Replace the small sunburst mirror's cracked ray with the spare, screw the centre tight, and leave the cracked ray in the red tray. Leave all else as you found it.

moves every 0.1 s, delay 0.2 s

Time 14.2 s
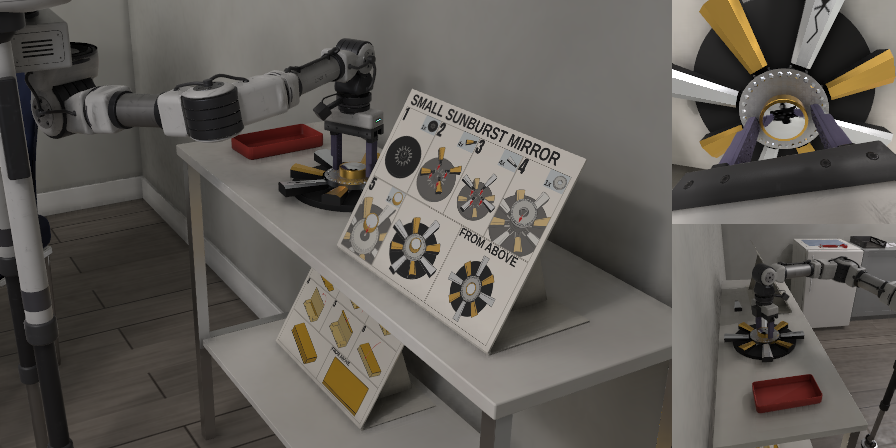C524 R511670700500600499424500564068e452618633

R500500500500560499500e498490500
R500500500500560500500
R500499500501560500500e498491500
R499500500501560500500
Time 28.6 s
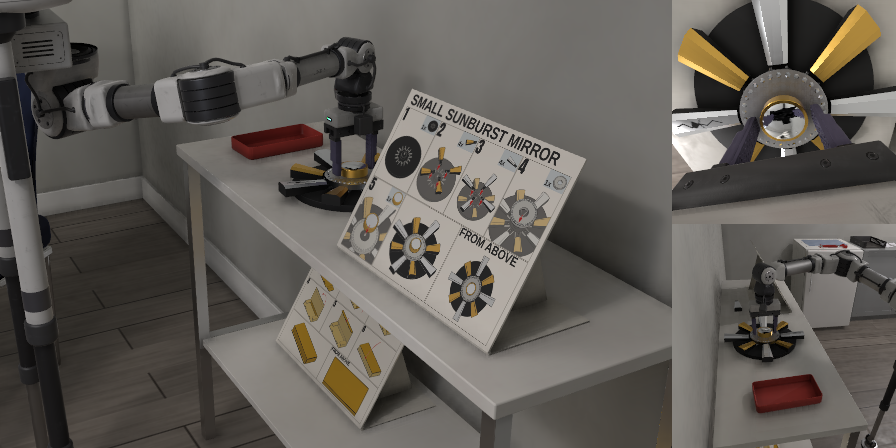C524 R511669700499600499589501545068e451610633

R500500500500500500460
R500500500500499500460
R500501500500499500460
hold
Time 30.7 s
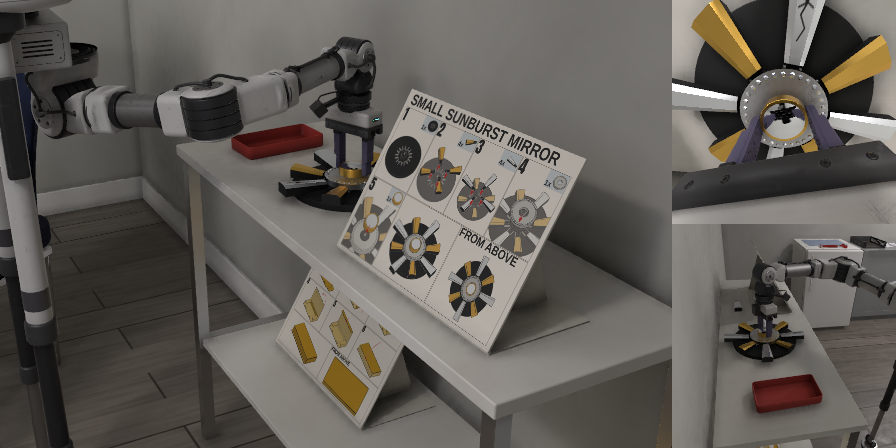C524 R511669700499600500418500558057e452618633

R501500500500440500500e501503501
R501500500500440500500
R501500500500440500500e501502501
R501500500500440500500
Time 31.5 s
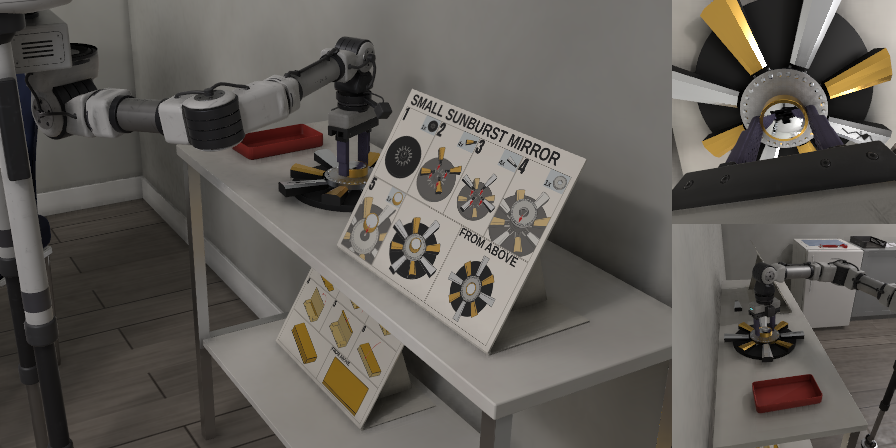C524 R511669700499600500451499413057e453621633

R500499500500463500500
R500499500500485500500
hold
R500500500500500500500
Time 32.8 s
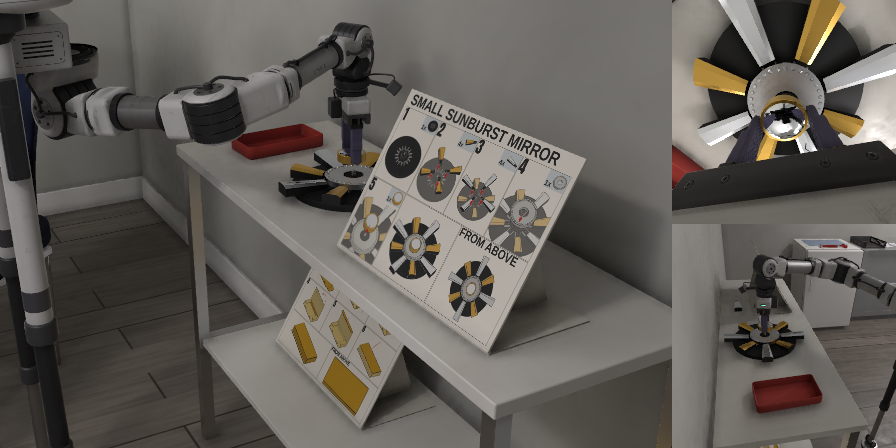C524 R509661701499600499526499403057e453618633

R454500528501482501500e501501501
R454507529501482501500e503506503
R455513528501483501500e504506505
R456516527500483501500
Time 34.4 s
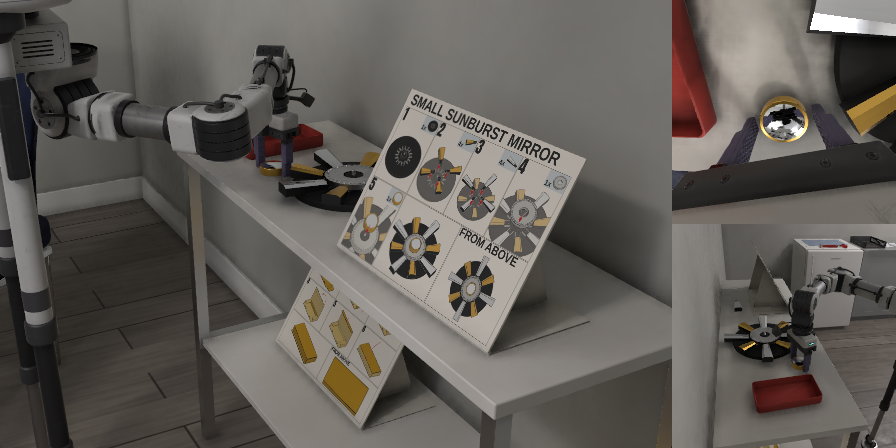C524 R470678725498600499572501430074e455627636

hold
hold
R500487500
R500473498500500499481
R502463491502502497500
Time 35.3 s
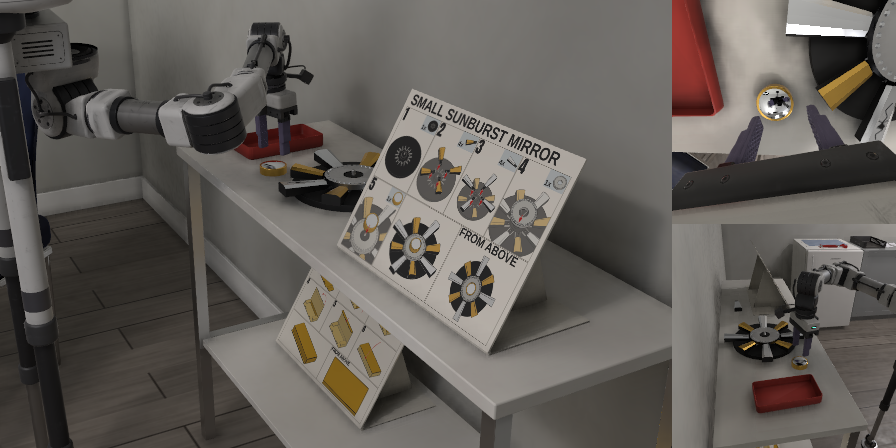C524 R471664720505600502569499427055e453622633

R510493460507511488500
R510495461508510488500
R511498460508510489500
R512501460508510489500
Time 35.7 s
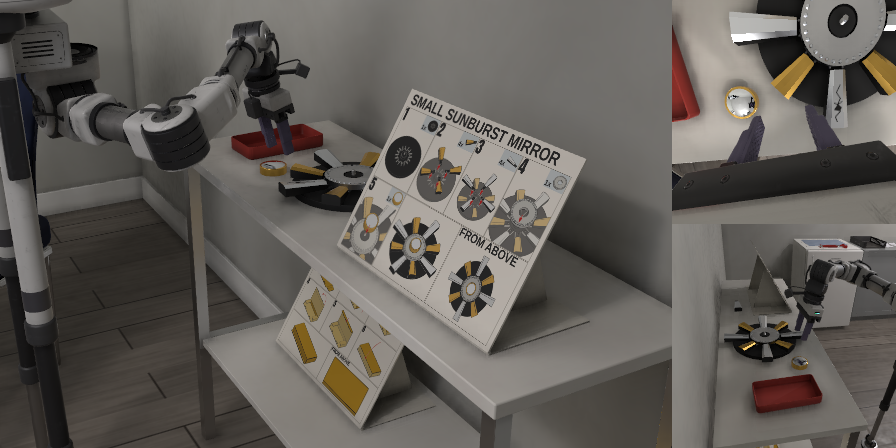C524 R475660704522597511556496417055e439623616

R512504463508510489500e454524473
R512510473506508492500e465522481
R511514485504505495500e479517490
R507511495e492512496
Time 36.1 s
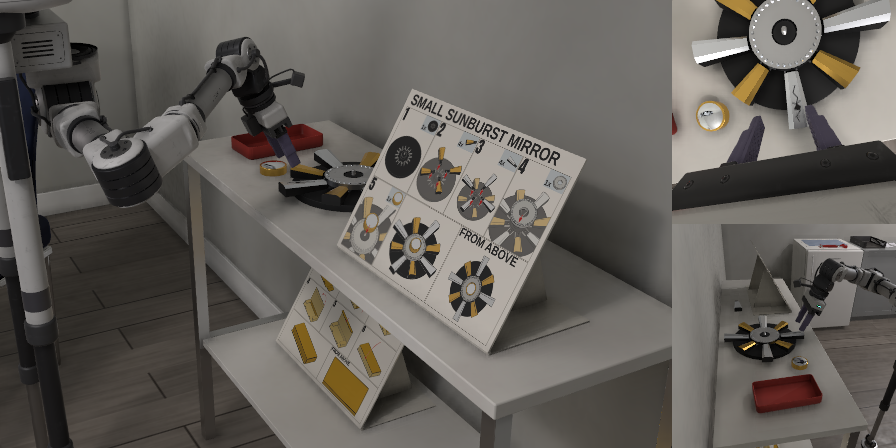C524 R480660689538591518544499410055e421633603

R503504499e498503499
hold
hold
hold
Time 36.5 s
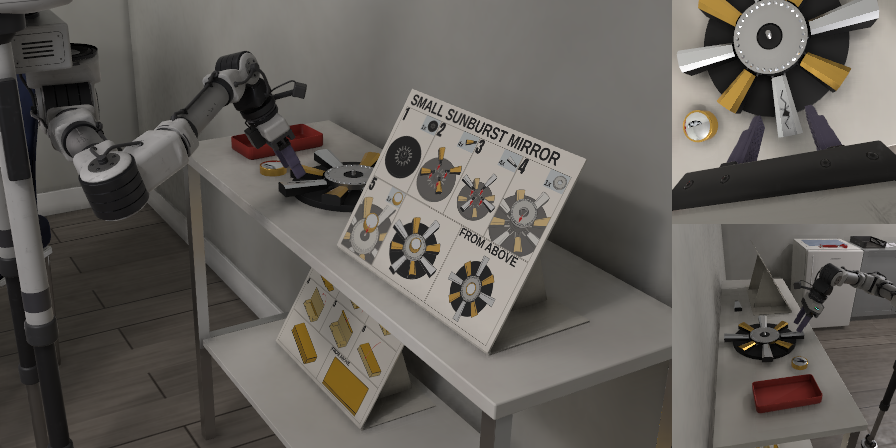C524 R483664687541589519542500409055e416638601

R503507501
R507514503501500499500
R509518504
R508516503
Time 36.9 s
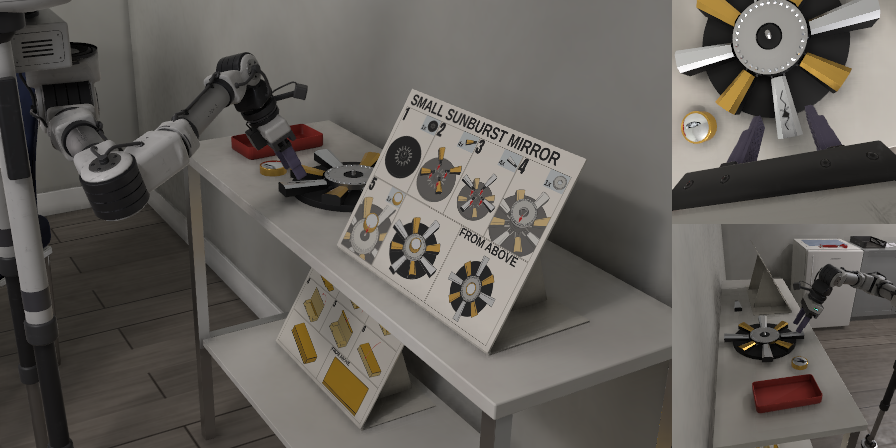C524 R483665687541589519542500409055e416638601

R507514503
R506513503
R504509502
hold
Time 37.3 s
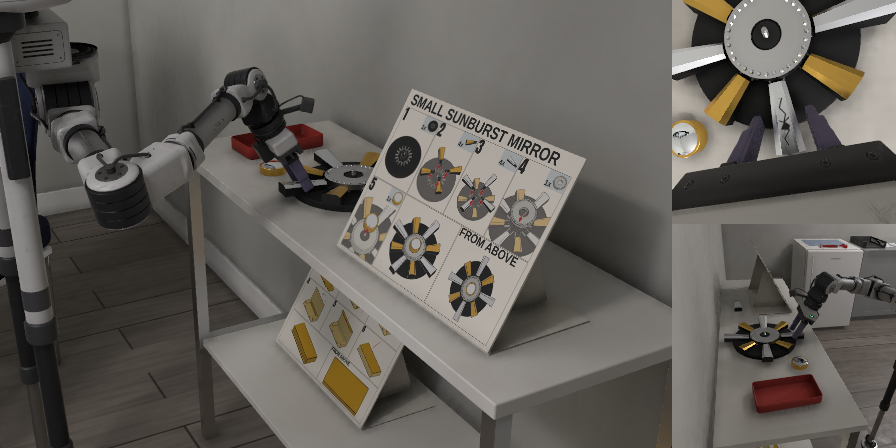C524 R487672689542589520542501409055e417643602

R500500500
R500500500500500500460
R500500500500500500460
R500500500500500500460
R500500500500500500460
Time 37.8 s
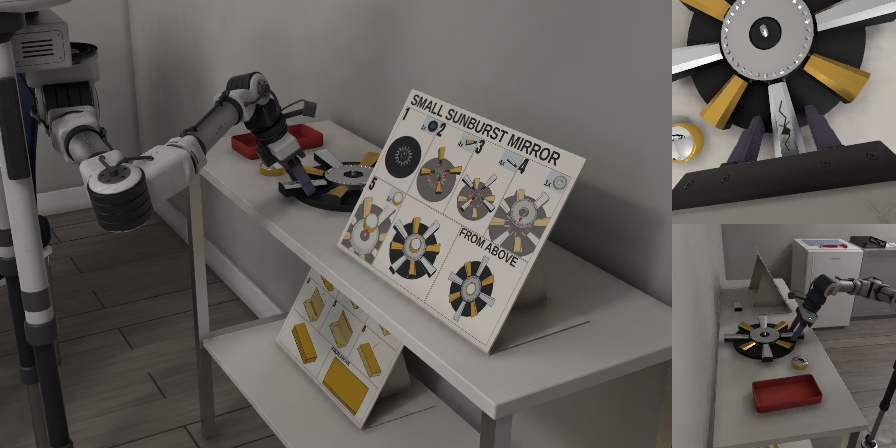C524 R487673689542588520542501409055e418644602

R500500500500500500468
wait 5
R500498500
R500496500
R500494500
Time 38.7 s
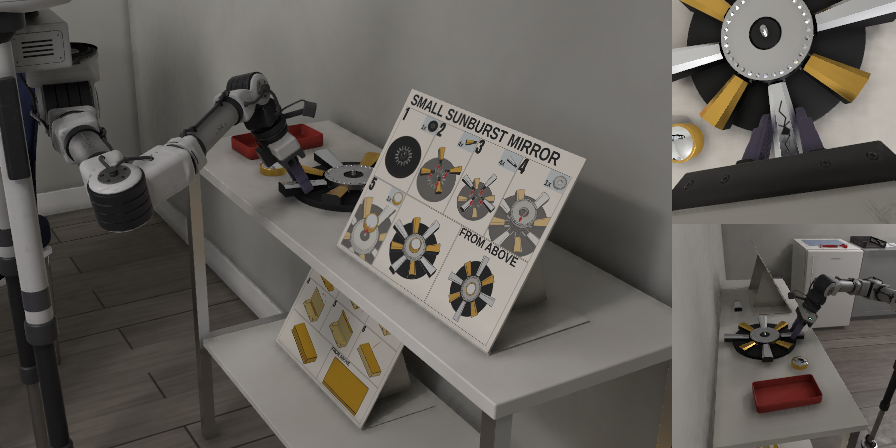C524 R487673689542588520542501409031e418644602

R500495500
R499497500
R498498499
R495499498
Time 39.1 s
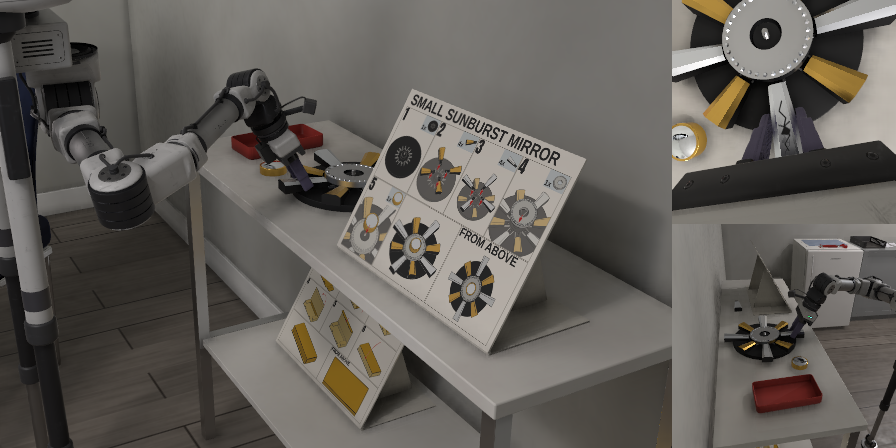C524 R487672689542589520542501409031e418643602

R493499497
R492500497
R493500497
R495500497
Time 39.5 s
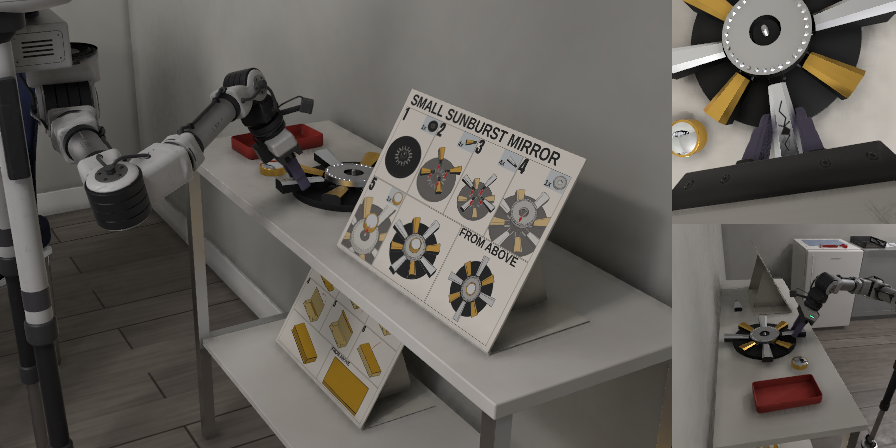C524 R486672688542589520542501409031e416643602

hold
hold
hold
R498502500
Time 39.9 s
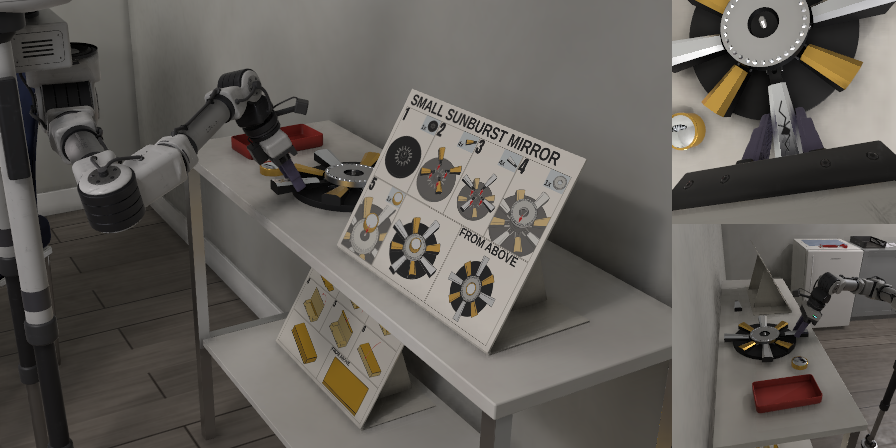C524 R484672687542589520542501409031e414643601

R497503499
R495504498
R495503497
R493502497
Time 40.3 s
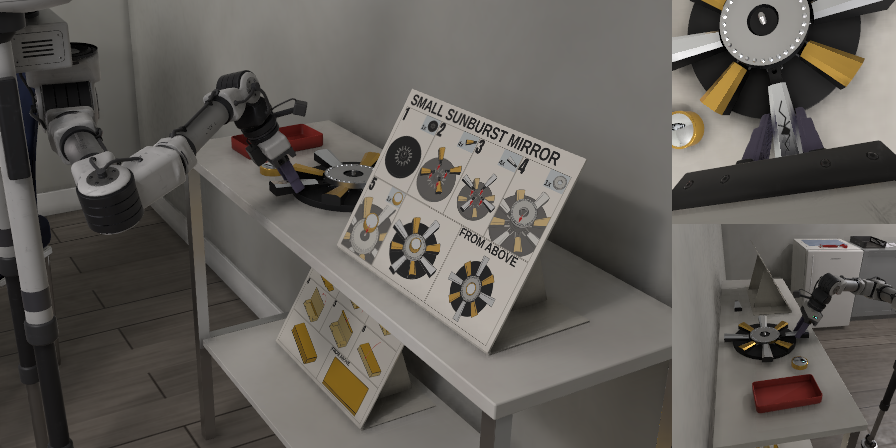C524 R483672687542589520542501409031e414644601

R492498496
R487489495
R485478495
R488468505e506478499
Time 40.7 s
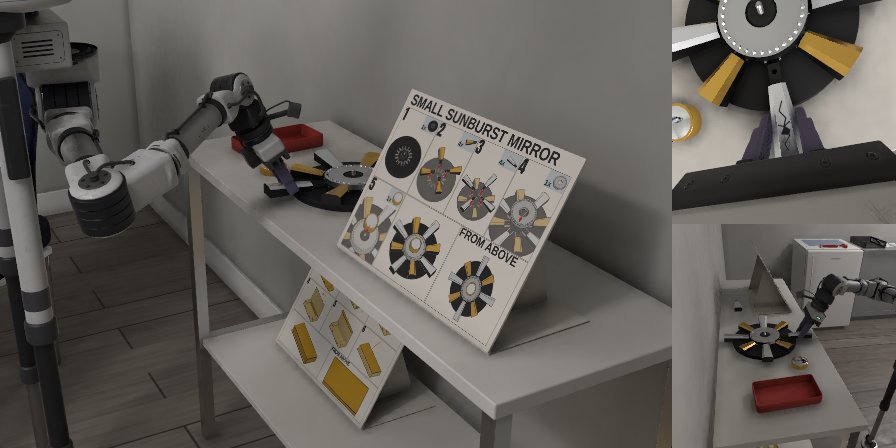C524 R480672686542588520542501409031e411645599

R493464519498499500500e525468506
R496473537e543466517
R495485550497498500500
R494494556498498499500
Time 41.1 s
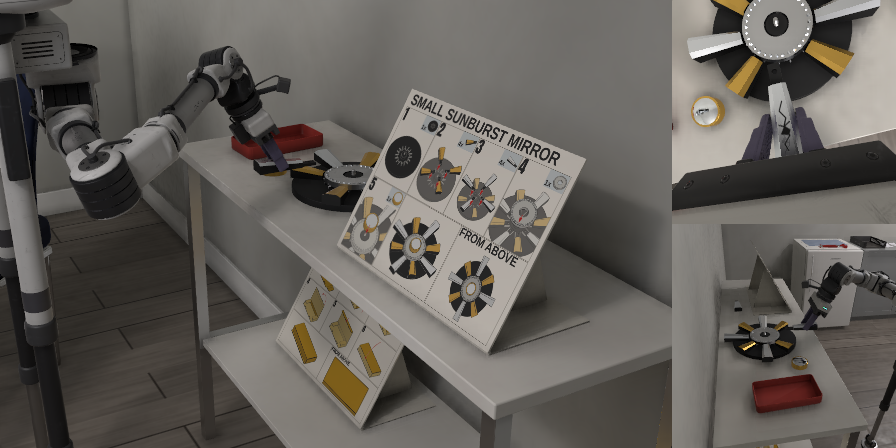C524 R476660689542589519542499409031e413637599

R494495557500498499500
R494496557502497500500
R494498558502497501500e545484543
R494500558503497501500
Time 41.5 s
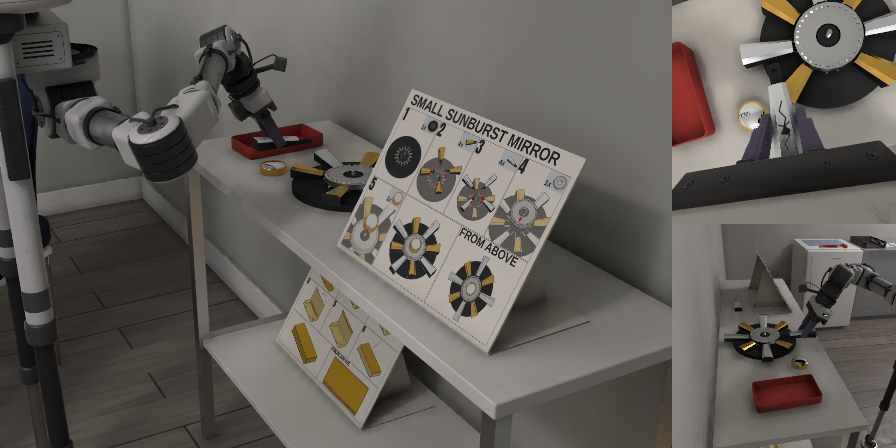C524 R473657712543589518544497410031e434626612

R493502558503497500500
R493504557503497500500
R493505557502497500500
R494506557501497500500e527494554
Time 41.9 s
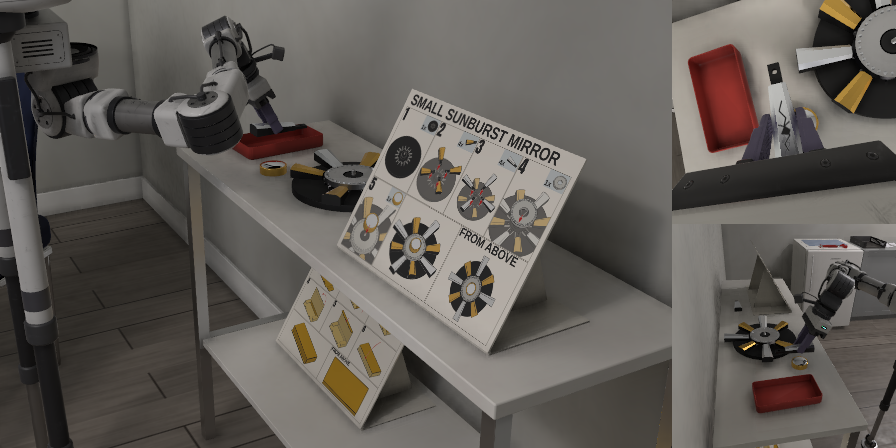C524 R470657735541588522548500412031e451621630

R494507554500497499500e522493555
R495506545e516495544
R497504533500499499500e510497534
R498502518e505498518
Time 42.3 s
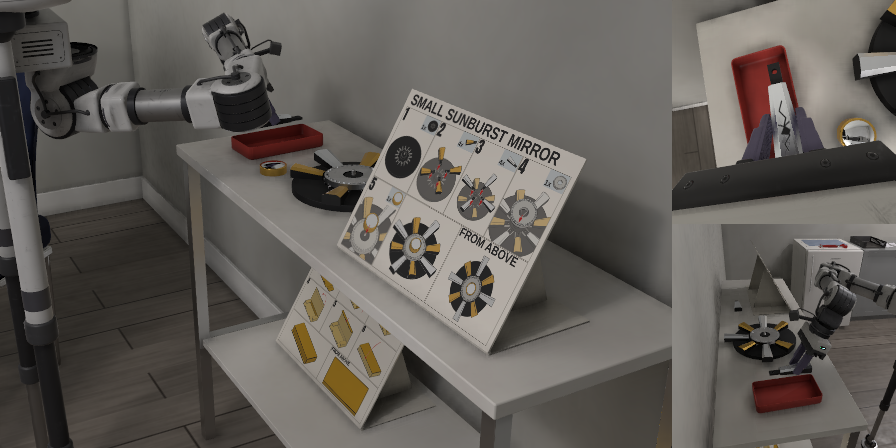C524 R467660757540588524551500414031e462619653

hold
hold
hold
hold
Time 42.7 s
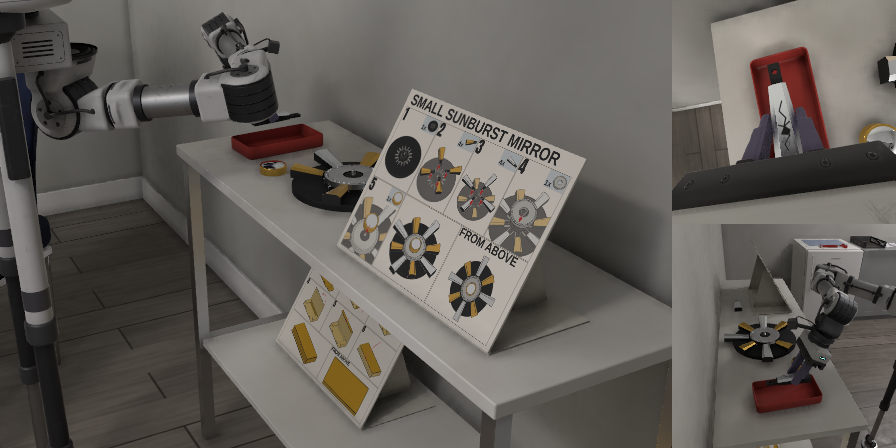C524 R466661764541588525552500414031e465618662

R502514498
R503527496501500499500
R502534496
R500531498
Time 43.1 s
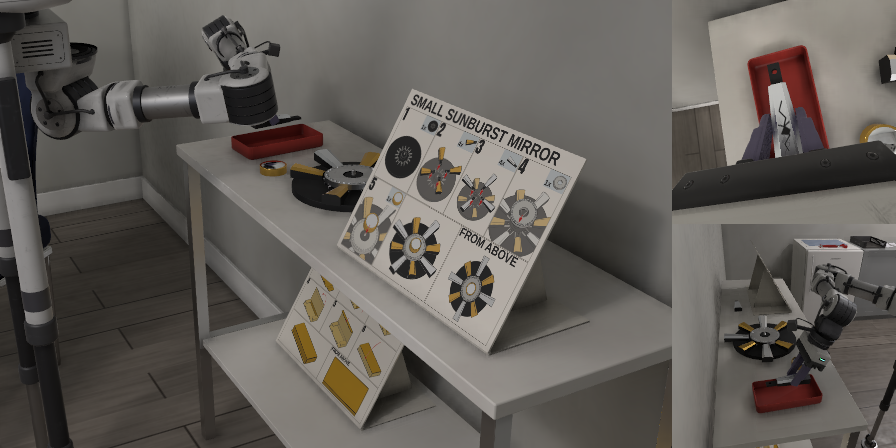C524 R467664763541588525552500414031e465619662

R500523500
R500514500500500500515
R500506500
hold
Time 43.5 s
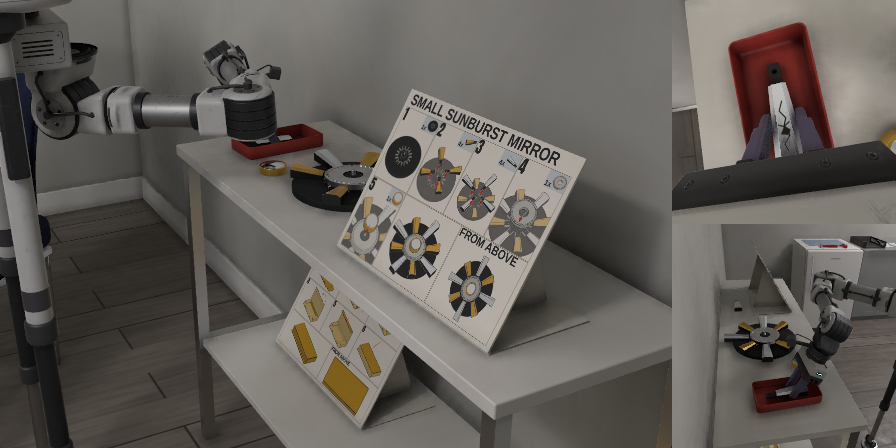C524 R467675763541587525552501414031e465626660

hold
hold
hold
hold
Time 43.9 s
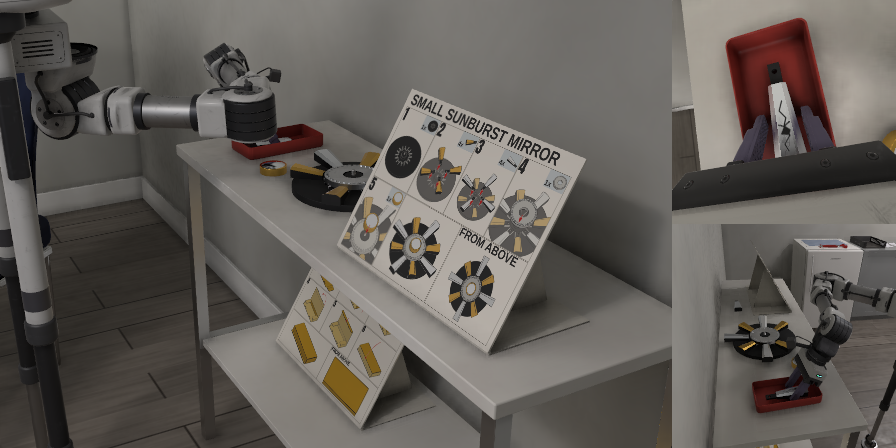C524 R467676763541587526552501414046e465627660

hold
R500485500
R501470499500500500514
R505457493500502500500e497477494
R512457485500505502500e494476489
R523468473501510503500
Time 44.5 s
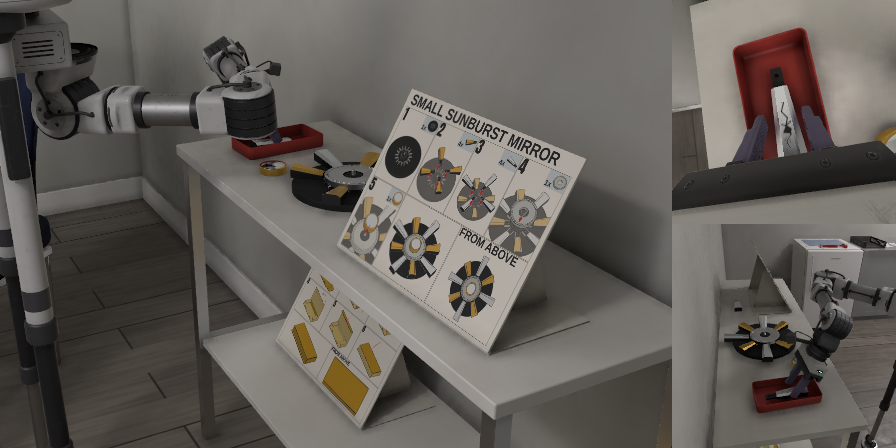C524 R467671763541587526552501414046e465624660

R531483463502514504500
R537492457503516504500
R538494456503517503500
R538495456503517502500e485504468
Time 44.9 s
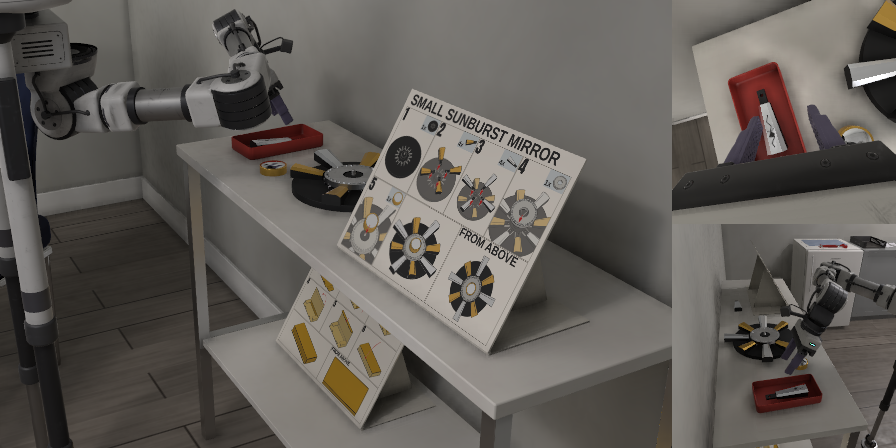C524 R476658753541588522540503409060e462619651

R538496457504517501500e484503469
R538496457505516500500e484506472
R538497456505516499500e484507474
R538498456505516499500e485506478
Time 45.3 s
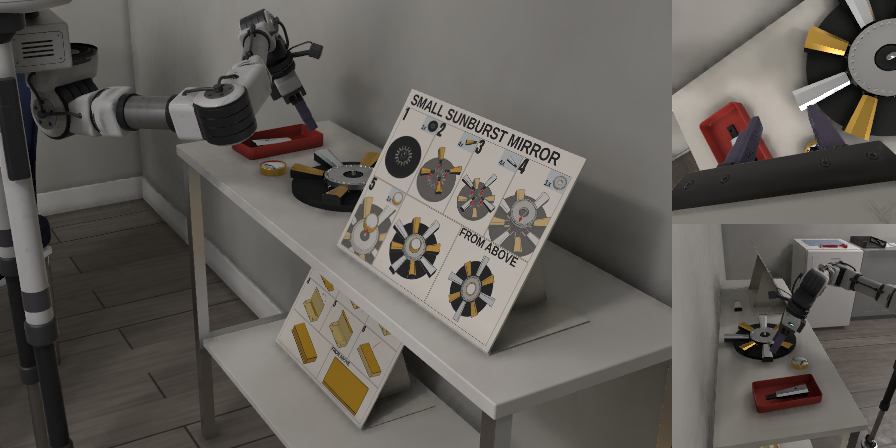C524 R491655736542589516518509402060e456621638

R538498456505517499500
R538499457505517499500
R538500456504517499500
R538502456503517499500e492504490
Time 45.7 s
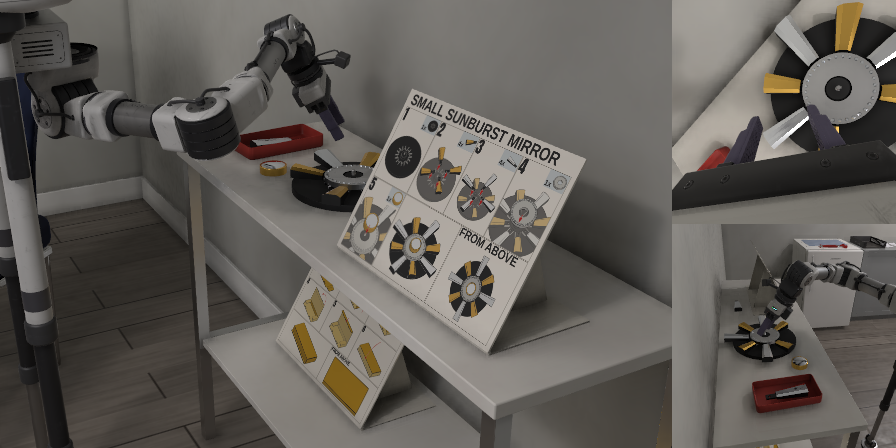C524 R507655718546588513495517401060e450624628

R537503456502517499500e494501493
R537504455502517500500e495500494
R537505455501517500500
R537506455499518500500
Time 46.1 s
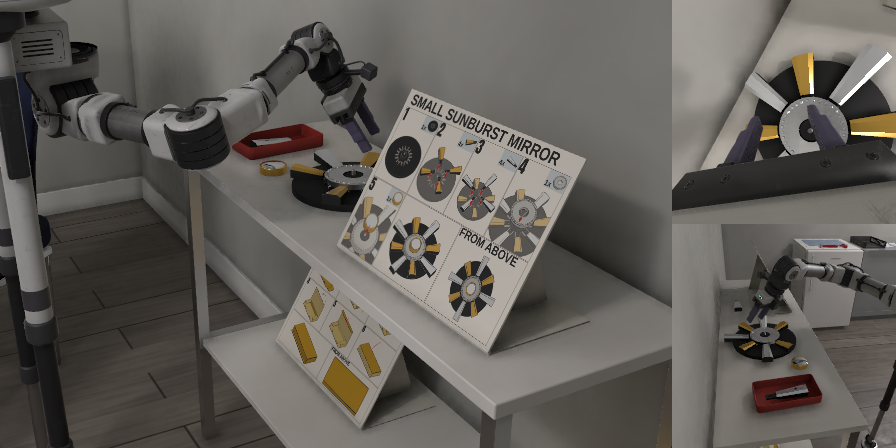C524 R522655701549587505472521406060e446626624

R536508456497518501500
R536508456495518501500
R534507457494518501500e511492515
R532508458492518500500e512491517
